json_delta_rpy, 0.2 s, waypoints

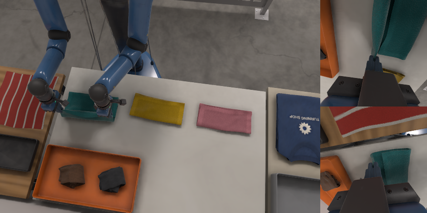R 520 -172 933, 11 0 -99, -99 0 -11, 4. L 511 79 932, 12 0 -99, -99 0 -12, 4. Base. Camera 797 390 2039, -31 -6 -95, -14 99 -1

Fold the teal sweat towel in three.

{"right": {"position": {"x": -50.9, "y": 2.8, "z": -10.0}, "rotation": {"roll": -0.3, "pitch": -8.6, "yaw": 0.1}, "grip": 0.00}, "left": {"position": {"x": -50.9, "y": 2.8, "z": -10.0}, "rotation": {"roll": -0.3, "pitch": -8.0, "yaw": 0.0}, "grip": 0.02}, "base": {"forward": -0.1, "left": 0.0, "turn_left": 0.0}}
